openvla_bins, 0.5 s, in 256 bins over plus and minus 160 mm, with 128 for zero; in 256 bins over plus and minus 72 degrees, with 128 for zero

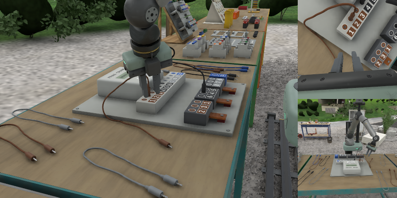R 5 -23 817, 9 76 64, 93 -30 23, 22. Base. Camera 1170, -1 -94 -35

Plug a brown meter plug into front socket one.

133 169 89 63 120 102 50 128 128 128
